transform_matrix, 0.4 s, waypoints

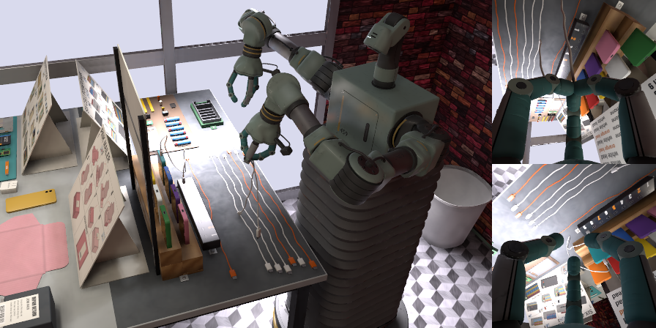R 316 -316 319, 23 7 -97, 93 27 24, 29, tips 0 -23 147, 20 12 147, -19 11 146. L 468 -4 332, 23 -26 -94, 76 65 1, 0, tips 0 7 134, 7 -4 133, -7 -4 134. Base. Camera 1034 944 1116, -41 -70 -59, -87 49 3
right matrix: -0.279 0.932 0.231 0.316 0.960 0.271 0.070 -0.316 0.002 0.242 -0.970 0.319; gripper: 0.029; thumb: 0.000 -0.023 0.147; index: 0.020 0.012 0.147; middle: -0.019 0.011 0.146
left matrix: -0.613 0.757 0.227 0.468 0.712 0.653 -0.256 -0.004 -0.342 0.005 -0.940 0.332; gripper: 0.000; thumb: 0.000 0.007 0.134; index: 0.007 -0.004 0.133; middle: -0.007 -0.004 0.134
base: 0.000 0.000 0.000

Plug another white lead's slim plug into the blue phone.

right matrix: -0.271 0.930 0.250 0.335 0.963 0.261 0.073 -0.291 0.003 0.260 -0.966 0.308; gripper: 0.030; middle: -0.019 0.010 0.146
left matrix: -0.555 0.784 0.279 0.477 0.721 0.620 -0.310 -0.029 -0.416 0.029 -0.909 0.424; thumb: 0.000 -0.003 0.127; index: -0.006 0.003 0.124; middle: 0.006 0.003 0.124
